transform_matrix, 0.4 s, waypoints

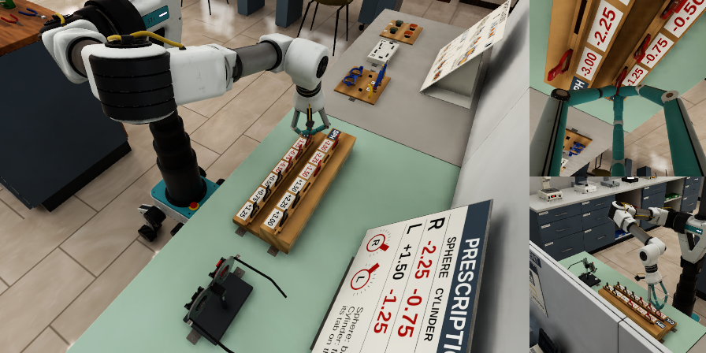R 513 121 941, 1 34 -94, -100 1 0, 1, tips 0 -8 199, 5 4 198, -5 4 198. Base. Camera 732 -533 1542, -31 55 -78, 85 52 3
matrix: -0.011 -1.000 0.006 0.513 -0.939 0.012 0.342 0.121 -0.343 -0.002 -0.940 0.941; gripper: 0.001; thumb: 0.000 -0.008 0.199; index: 0.005 0.004 0.198; middle: -0.005 0.004 0.198
base: 0.000 0.000 0.000

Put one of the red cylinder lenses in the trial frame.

matrix: 0.052 -0.983 0.174 0.514 -0.918 0.022 0.396 0.068 -0.393 -0.181 -0.902 0.996; gripper: 0.000; thumb: 0.000 0.001 0.196; index: -0.006 -0.004 0.193; middle: 0.005 -0.003 0.193
